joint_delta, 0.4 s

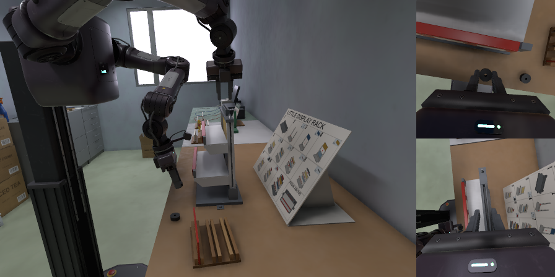R joints 109 32 -102 94 -59 25 -108, 531 -17 345, 4 46 -89, 100 -4 2, 26. L joints 75 -8 -113 89 -72 -29 14, 353 -90 62, 26 2 -96, 9 -100 0, 28. Torso joints 865. Base. Camera 453 -821 416, 2 96 -26, 100 -3 -5

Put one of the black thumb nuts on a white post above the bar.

R540633510639425418675524 L728543496701508657637473 T499 B500500500
